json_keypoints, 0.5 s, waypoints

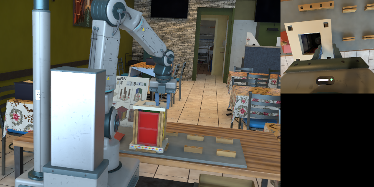R 386 -179 210, 27 -1 -96, -2 -100 0, 35. Base. Camera -994 -339 504, 97 18 -17, 20 -98 5
{"arm": {"points": [354.3, -178.2, 325.4, 386.8, -152.0, 209.6, 385.6, -206.6, 209.8]}, "base": [0.0, 0.0, 0.000]}

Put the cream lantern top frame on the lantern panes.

{"arm": {"points": [354.4, -178.5, 313.2, 386.9, -155.5, 197.5, 385.8, -203.4, 197.6]}, "base": [0.0, 0.1, 0.000]}
